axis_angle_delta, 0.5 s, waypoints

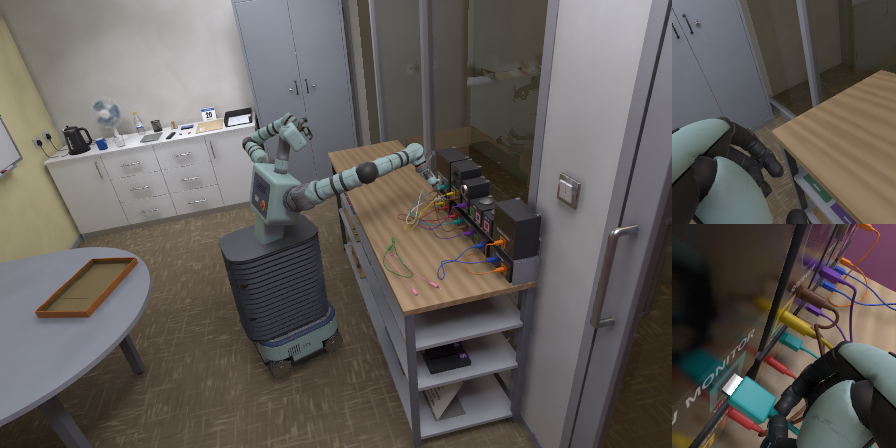R 701 -440 127, 42 8 -91, -28 -94 -21, 0, tips 14 31 91, 16 44 92, 5 38 52. L 473 400 242, 46 -25 -85, -48 -88 0, 19, tips 14 -17 90, 14 -61 92, 5 -36 62. Base. Camera -435 -1846 1013, 35 80 -49, 88 -46 -13

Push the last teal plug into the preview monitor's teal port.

right position: 0.2 0.0 0.5; rotation: -0.32 -0.92 -0.23 1.6; thumb: 0.5 2.4 -1.8; index: 0.6 -2.2 -2.0; middle: 0.0 0.0 0.0
left position: 0.0 0.0 0.0; gripper: 1.9; thumb: 0.0 0.0 0.0; index: 0.0 -0.1 0.0; middle: 0.0 0.0 0.0
base: 0.0 0.0 0.0
